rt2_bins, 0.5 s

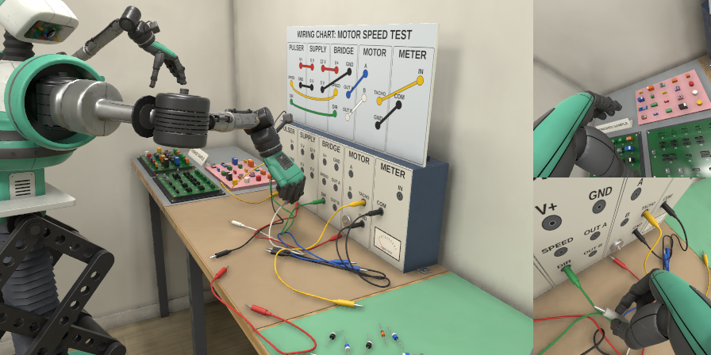R 500 -424 93, 20 28 -94, 11 -96 -27, 0, tips 15 36 123, 17 57 124, 6 45 63, -10 43 56, -22 42 51. L 512 113 353, 0 0 -100, -100 0 0, 96, tips 15 12 123, 21 -106 124, 4 -106 125, -13 -107 122, -28 -104 102. Base. Camera -320 -1164 510, 67 67 -31, 70 -71 -1

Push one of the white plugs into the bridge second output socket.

0 140 101 111 140 127 58 255 129 129 129 128 128 128 128 128 128 128 128 128 128 128 128 128 128 128 128 128 128 0 128 128 128 128 128 128 128 128 128 128 128 128 128 128 128 128 128 128
